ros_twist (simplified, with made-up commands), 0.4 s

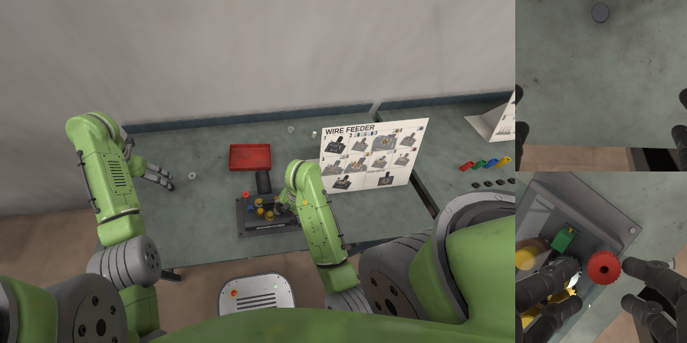R 339 -159 125, 0 0 -100, -80 -60 0, 36, tips 18 -26 147, 18 26 146, -18 25 146, -18 -25 146. L 468 311 221, 0 0 -100, 0 -100 0, 126, tips 18 74 147, 18 -74 147, -18 -74 147, -18 74 147. Base. Head -8 58. Camera 101 -9 814, 52 -7 -85, -14 -99 0

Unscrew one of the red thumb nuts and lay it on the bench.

right_twist: {linear: {x: 0.023, y: 0.008, z: -0.003}, angular: {x: -0.01, y: -0.01, z: -1.38}}
right_gripper: {position: 0.036}
right_thumb: {thumb_x: 0.000, thumb_y: 0.000, thumb_z: 0.000}
right_index: {index_x: 0.000, index_y: 0.000, index_z: 0.000}
right_middle: {middle_x: 0.000, middle_y: 0.000, middle_z: 0.000}
right_ring: {ring_x: 0.000, ring_y: 0.000, ring_z: 0.000}
left_twist: {linear: {x: 0.000, y: 0.000, z: 0.000}, angular: {x: 0.00, y: 0.00, z: 0.00}}
left_gripper: {position: 0.126}
left_thumb: {thumb_x: 0.000, thumb_y: 0.000, thumb_z: 0.000}
left_index: {index_x: 0.000, index_y: 0.000, index_z: 0.000}
left_middle: {middle_x: 0.000, middle_y: 0.000, middle_z: 0.000}
left_ring: {ring_x: 0.000, ring_y: 0.000, ring_z: 0.000}
cmd_vel: {linear: {x: 0.000, y: 0.000}, angular: {z: 0.000}}
head: {pan: 0.00, tilt: 0.00}
